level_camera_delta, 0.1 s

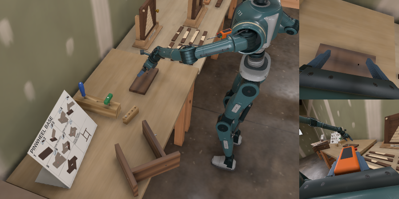R 508 1264 1892, -91 1 -41, -41 0 91, 42. L -70 1341 1613, -54 82 20, 35 0 94, 110. Base. Camera 2240, -1 71 71, 100 2 0

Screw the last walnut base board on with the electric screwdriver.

R500499500500500500490 L500500500
